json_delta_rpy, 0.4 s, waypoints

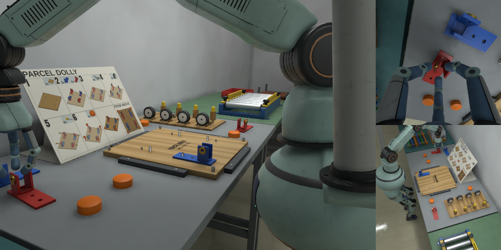R 545 281 867, 0 0 -100, -14 -99 0, 30, tips 0 -23 147, 20 12 147, -19 11 146. Base. Camera -43 635 1114, 41 -88 -24, -90 -43 2

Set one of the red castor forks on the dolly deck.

{"arm": {"position": {"x": 0.9, "y": 0.3, "z": -21.9}, "grip": 0.09, "thumb": {"thumb_x": 0.0, "thumb_y": 10.8, "thumb_z": 0.0}, "index": {"index_x": -6.8, "index_y": -4.1, "index_z": 0.1}, "middle": {"middle_x": 6.8, "middle_y": -4.5, "middle_z": 0.1}}, "base": {"forward": -0.1, "left": -0.1, "turn_left": 0.0}}
